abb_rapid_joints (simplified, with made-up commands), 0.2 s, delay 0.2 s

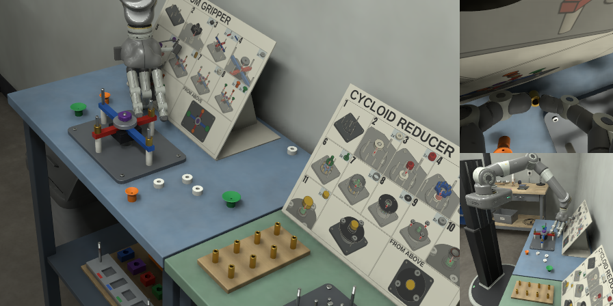R joints -72 74 -46 92 44 55 78, 502 316 15, 0 -15 -99, -1 -99 15, 9, tips 0 -18 158, 30 122 159, 0 13 159, -30 136 144. Torso joints 920. Camera 224 -1316 962, 25 80 -55, 96 -27 5
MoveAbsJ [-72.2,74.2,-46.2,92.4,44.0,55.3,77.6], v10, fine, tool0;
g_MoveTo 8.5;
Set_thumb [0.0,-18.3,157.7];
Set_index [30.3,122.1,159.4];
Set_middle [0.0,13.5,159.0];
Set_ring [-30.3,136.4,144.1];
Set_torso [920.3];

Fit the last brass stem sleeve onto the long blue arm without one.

MoveAbsJ [-71.5,62.3,-45.1,103.8,47.4,49.8,63.4], v300, fine, tool0;
g_MoveTo 0.0;
Set_thumb [0.0,-14.3,155.6];
Set_index [30.3,112.1,166.6];
Set_middle [0.0,7.2,156.4];
Set_ring [-30.3,118.2,162.5];
